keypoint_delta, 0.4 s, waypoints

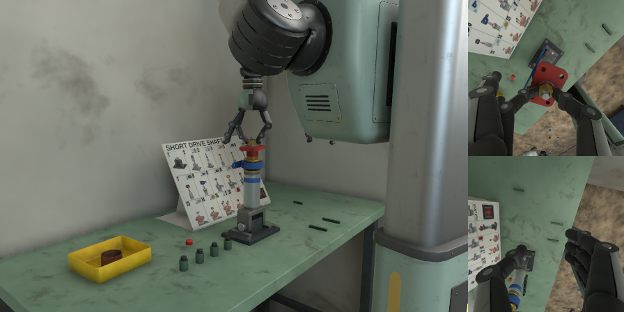R 302 144 1264, 0 100 0, 90 0 -43, 63, tips 0 -41 144, 23 40 146, 0 40 146, -23 39 147. L 56 126 1096, 1 100 -2, 99 -1 -13, 17, tips 0 18 144, 23 -78 145, 0 -17 146, -23 -78 145. Base. Camera 423, 0 16 99, 100 0 0

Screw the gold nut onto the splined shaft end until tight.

R500500500496501502504501498t500500500i500500500m500500500r500500500 L500501499494499476508500524t500501500i500500500m500500499r500500500 B500500500
